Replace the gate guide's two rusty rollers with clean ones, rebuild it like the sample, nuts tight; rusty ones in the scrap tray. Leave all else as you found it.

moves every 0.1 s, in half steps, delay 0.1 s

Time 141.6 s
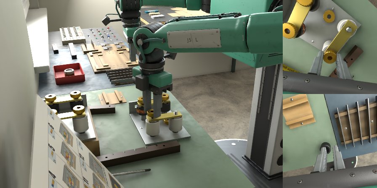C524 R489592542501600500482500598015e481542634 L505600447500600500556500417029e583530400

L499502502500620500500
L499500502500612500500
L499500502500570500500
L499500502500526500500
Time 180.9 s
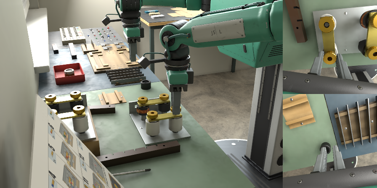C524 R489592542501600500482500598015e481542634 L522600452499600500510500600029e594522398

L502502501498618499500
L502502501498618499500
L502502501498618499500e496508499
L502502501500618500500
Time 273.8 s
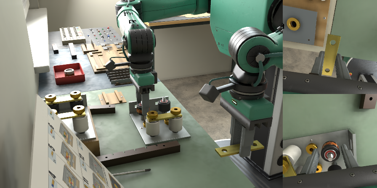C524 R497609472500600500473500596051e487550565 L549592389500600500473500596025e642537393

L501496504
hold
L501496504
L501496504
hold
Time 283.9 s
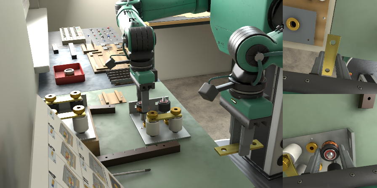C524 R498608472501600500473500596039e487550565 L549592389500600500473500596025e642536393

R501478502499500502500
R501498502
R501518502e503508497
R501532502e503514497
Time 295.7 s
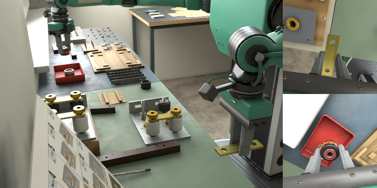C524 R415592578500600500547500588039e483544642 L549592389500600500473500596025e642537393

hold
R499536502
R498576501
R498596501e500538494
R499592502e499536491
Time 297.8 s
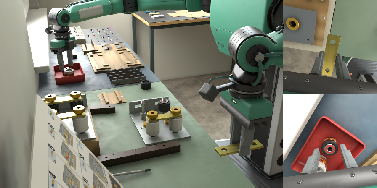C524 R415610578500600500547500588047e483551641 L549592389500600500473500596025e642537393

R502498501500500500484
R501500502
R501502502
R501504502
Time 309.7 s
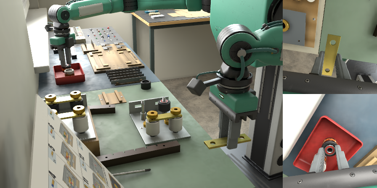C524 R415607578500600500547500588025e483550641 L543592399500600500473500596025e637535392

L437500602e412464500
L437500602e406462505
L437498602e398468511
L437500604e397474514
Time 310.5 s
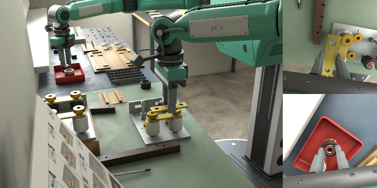C524 R415608578500600500547500588025e483550641 L515593443501600500473500596025e596522397

L437500602e395490547
L437500602e398490554
L439500603e399492563
L438500600e404496569
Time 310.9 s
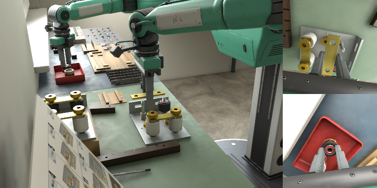C524 R415608578500600500547500588025e483550642 L500594466501600500473500596025e573519408

L438500600e409502572
L438500600e414506576
L438500600e418508582
L438502600e423510587
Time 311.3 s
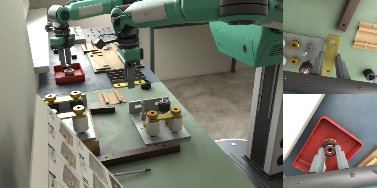C524 R415608578500600500547500588025e483550642 L486595488501600500473500596025e553518424

L440512599e428516591
L445526592e435528589
L455556572e446548573
L469580547e461558553
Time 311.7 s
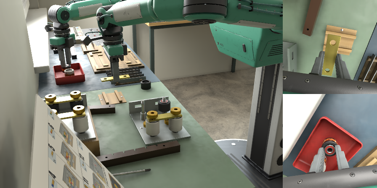C524 R415608578500600500547500588025e483550642 L473599510501600500473500596025e538522443

L485576521e476550530
L497556503e491536510
L503536497e494524505
L503524497
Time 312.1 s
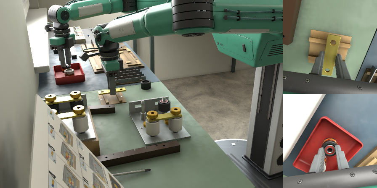C524 R415608578500600500547500588025e483550642 L470614514500600500473500596025e532531451

L502512499
R502498501 L502502499
hold
hold
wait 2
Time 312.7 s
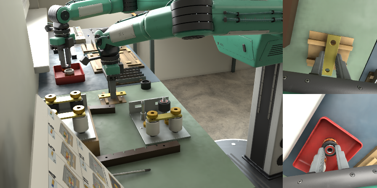C524 R415608578500600500547500588025e483550642 L470617514500600500473500596025e532533451

L503498497
L504498495
L504498495
hold
hold
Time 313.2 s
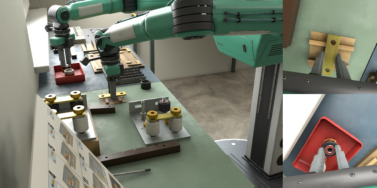C524 R415608578500600500547500588025e483550642 L470617513500600500473500596025e532533451

L504498501500500500533
hold
L502498499
hold
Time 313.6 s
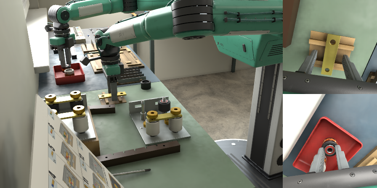C524 R415608578500600500547500588025e483550642 L470617514500600500473500596058e532533451

hold
L502484499
R502496499 L502464499
R502478499 L502440499
R502452499e497478495 L502422499e506462500
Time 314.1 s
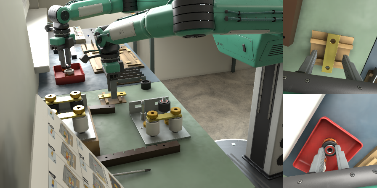C524 R415608578500600500547500588025e483550642 L470613513500600500473500596058e532531450

R504432501e495468494 L504434499502498499500e507468498
R504424499 L506466500507496498500
R517426486500498500500 L509484499512490493500
R535430469500492500500 L511480497518484489500
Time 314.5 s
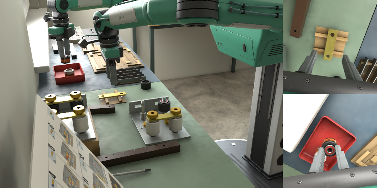C524 R415595578500600500547501588025e483544642 L470601513501600502472498596058e534525449

R553442456500486500500 L518472497527478485500
R566454447500482500500 L522464496535474481500
R573468441501482498497e495486484 L527460494540470479500
R573478439501482498500e495486482 L529458494543464476500
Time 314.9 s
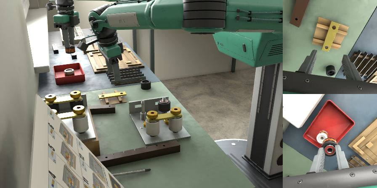C524 R425583569499600500538501592025e483540642 L473595513510597523456484588058e538529441

R573480439500480500497 L532456491548460473500e538538438
R575480439500480500500 L535454488553460470500
R575478439500480500497 L538454485555458471500
R575480439500480500500 L540458479556456469500
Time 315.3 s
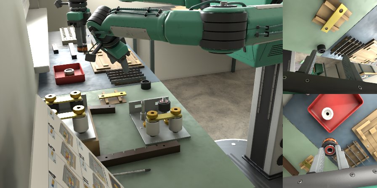C524 R441578556500600500524500597025e482537638 L480586511516579559428468562058e547537426

R573478439500480500500 L541460477556456469500
R573480439501480498500 L541464475555456471500e589588435
R573480439501480498500 L542468473552458472500e593614449
R573480441500480500500 L540474471551462472500e597624465
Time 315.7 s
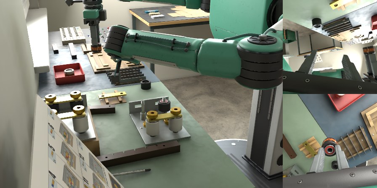C524 R457574543500600500509500600025e480535631 L488577506505545589407470520058e565552410

R573480441498480499500 L539478470546466474500e592610478
R573480441498480499500 L534484473540468479500e587594489
R575480441500480500500 L529488475532474483500e576578496
R572480443500480500500 L525492480527480485500e563560500
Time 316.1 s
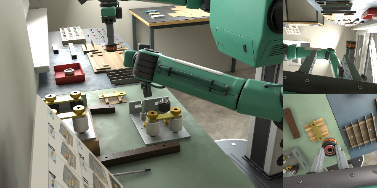C524 R472570529500600500493500600025e479533620 L496573499484514598402488486058e586576403

R572484443500480500500 L519494487520486489500e545544503
R572486443500480500500 L512496493512490493500e530532505
R569492446498484499500 L507496496507494498500
R560504454498488499500
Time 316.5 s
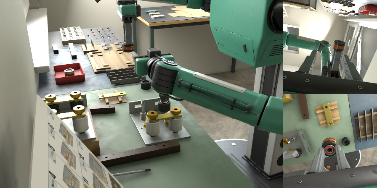C524 R488567516500600500478499598025e478530606 L500572496473501596404500473058e597585403

R539508470
R514504490500498500500 L499500504
hold
R501498504
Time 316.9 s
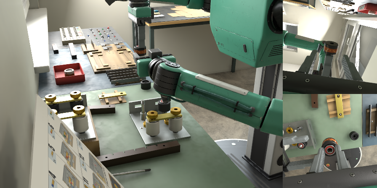C524 R496568508500600500473500596025e479530597 L501572495472500596404500472058e598586403

hold
hold
L501498502
L500498506
hold
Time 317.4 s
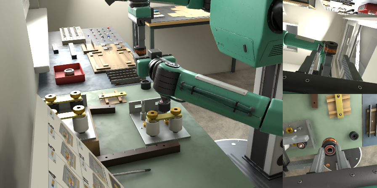C524 R496568508500600500473500596025e479530597 L500572495472500596404500472058e598586403

hold
hold
L494500519e483516514
L486502540e470530524
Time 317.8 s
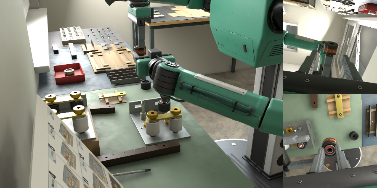C524 R496568508500600500473500596025e479530597 L500572496472500596404500472058e598586404

L483500549e463524524
L487498548
L492498541
L492498533
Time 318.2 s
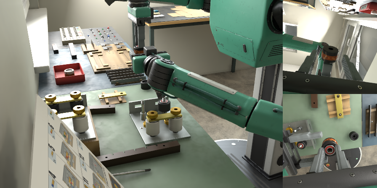C524 R496568508500600500473500596025e479530597 L497572505472500596404500472058e591591408

L495498522
L498498514
L500498508
hold
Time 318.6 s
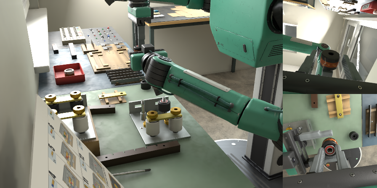C524 R496568508500600500473500596025e479530597 L496572510472500596404500472058e588591410

hold
L502498501500500500460
L502498501500500500460
L501498502500500500460
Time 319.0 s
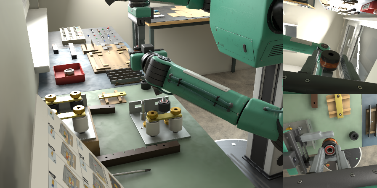C524 R496568508500600500473500596025e479530597 L495572510472500596404500472042e587591410

L501498502500500500490
L501498502500500500490
L501498502500500500490
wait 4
R501498502498500499505
hold
R501496502
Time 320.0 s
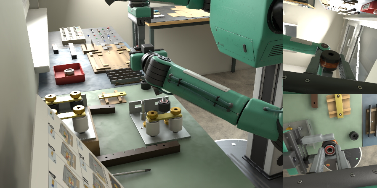C524 R496568508500600500473500596025e479530598 L495572510472500596404500472039e587591410

R502492501
R502490501
R501490502
R501492502502500501495
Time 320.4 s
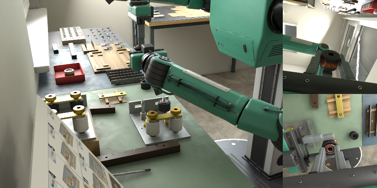C524 R496567508500600499473501596020e479529598 L495572510472499596404500472039e587591410

hold
R502498501500500500495
R501498502
R501498502500500500497
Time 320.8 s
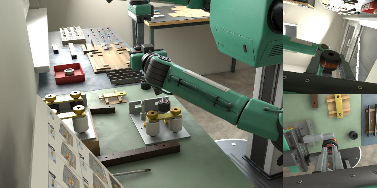C524 R496566508500600500473500596010e479529597 L495572510472499596404500472039e587591410

hold
R501498502500500500497
R501498502500500500527
hold
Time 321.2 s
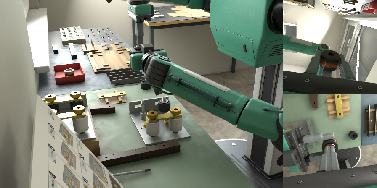C524 R496566508500600500473500596012e479529597 L495572510472499596404500472039e587591410

hold
hold
R501502502
R501506502
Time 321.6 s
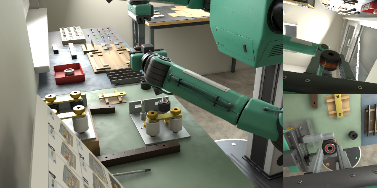C524 R496566508500600500473500596031e479529597 L495572510472499596404500472039e587591410

R501510502
R501508502
R501504502
hold
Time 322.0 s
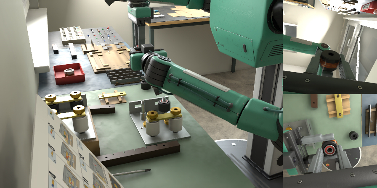C524 R496568508500600500473500596031e479530597 L495572510472499596404500472039e587591410

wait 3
R501500502
hold
hold
R501500502500500500497
hold
R501500502500500500497
hold
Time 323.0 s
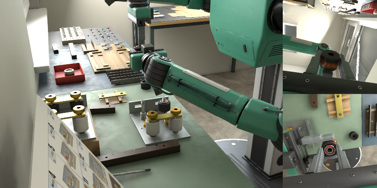C524 R496568508500600500473500596028e479530598 L495572510472499596404500472039e587591410

R501500502500500500497
hold
R501500502500500500497
R501500502500500500497
R501500502500500500497
R501500502500500500497
R501500502500500500497
R501500502500500500497
R501500502499500502497
R501500502499500502497
R501500502500500500497
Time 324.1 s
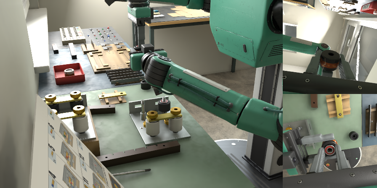C524 R496568508500600500473500596025e479530598 L495572510472500596404500472039e587591410

R501498502500500500497
R501496502500500500497
R501494502500500500497
R501496502500500500497
R501496502500500500497
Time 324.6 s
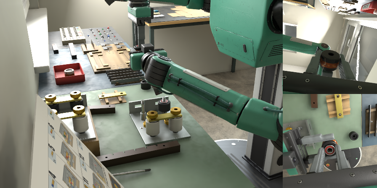C524 R496568509500600500473500596025e479530598 L495572510472499596404500472039e587591410

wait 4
R501494502
hold
hold
R501494502
R501496502500500500497
hold
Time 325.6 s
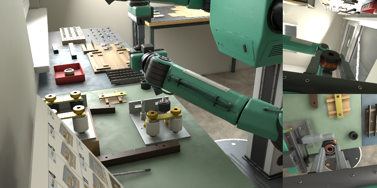C524 R496567509500600500473500596022e479530598 L495572510472499596404500472039e587591410

R501500502500500500497
hold
R501498502500500500497
hold
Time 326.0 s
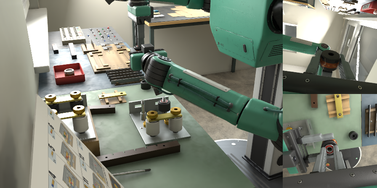C524 R496567509500600500473500596016e479530598 L495572510472499596404500472039e587591410

R502498501500500500497
hold
R501498502500500500497
hold
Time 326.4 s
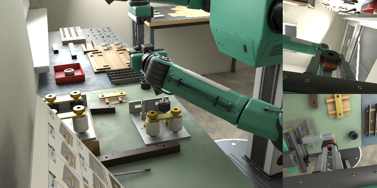C524 R496567508500600500473500596010e479530597 L495572510472499596404500472039e587591410

R501492502500500500540
R501474502500500500540
R503466511499500502540e505464510
R508492542e502466547
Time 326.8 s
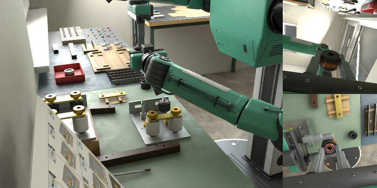C524 R496565509500600500473500596036e479528597 L495572510472499596404500472039e587591410

R509530572e496500574 L502498501
R508566582 L503496497
R509588580 L505494489499500504500
R511606581 L509478471498498512500
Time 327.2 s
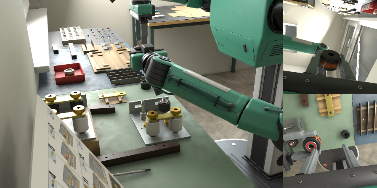C524 R498569520499600499473501596055e479527611 L496573510473501596404500473040e588591410

R511608572 L514476460497500524500
R508586555 L518478453489500543500
R505564537 L523474444484500560500
R505534518 L528472435480500573500
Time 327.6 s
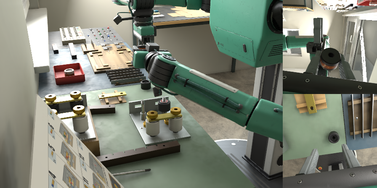C524 R500591536500600500473500596054e479540626 L498569502472500596406480472039e593591408

R503508505 L531468428477500581500e539512495
L530466421475500589500e537508495
L532468416473500594500e535514500
L535478414471498600500
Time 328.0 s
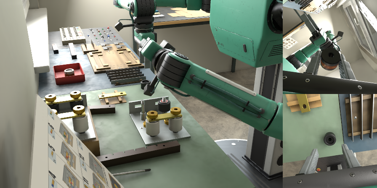C524 R500596538500600500473500596054e479542628 L504562486472499596435426481039e602594406

L535490414470498604500
L532496418470500606500
L531498420470500606500e513532519
L530500423468498603500
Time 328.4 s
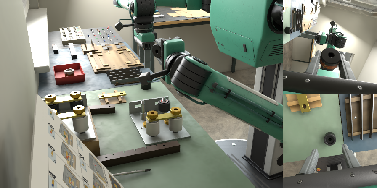C524 R500596538500600500473500596054e479542628 L512559467472499596507400501039e610600409

L528500429469498599500
L525498439473500596500
L521500446474500590500
L515500457475500580500e481520521
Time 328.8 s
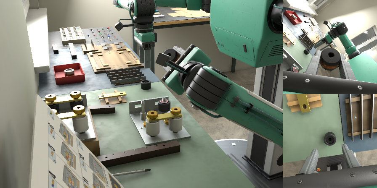C524 R500595538500600500473500596054e479542628 L518559451472499596573435521039e611607414

L514498467478500573500e480516517
L510498480483500564500e480516519
L505498489487500550500
L501498496492498525500
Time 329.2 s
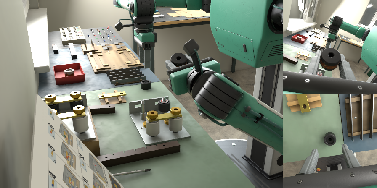C524 R500596538500600500473500596054e479542628 L521559443473499596595488527039e608611418

hold
hold
R504538501
R503576503e501538498
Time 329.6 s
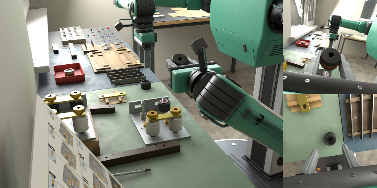C524 R500596538500600500473500596054e479542628 L521559442472499596596500528039e607612419

R503586503e501540498
R501574502
R502552501
R502530501
